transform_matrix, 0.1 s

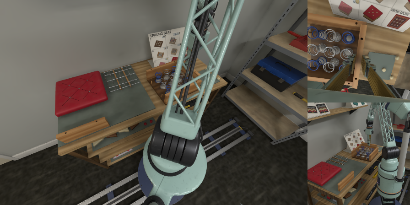R 187 -621 137, 0 0 -100, -48 -88 0, 21. Base. Head -58 54. Camera 19 148 687, 31 -50 -81, -85 -53 0
matrix: 0.876 -0.482 -0.001 0.187 -0.482 -0.876 -0.002 -0.621 0.000 0.002 -1.000 0.137; gripper: 0.021
base: 0.000 0.000 0.000
head: -1.012 0.944

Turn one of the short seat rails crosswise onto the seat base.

matrix: 0.876 -0.482 -0.001 0.187 -0.482 -0.876 -0.002 -0.619 0.000 0.002 -1.000 0.135; gripper: 0.010
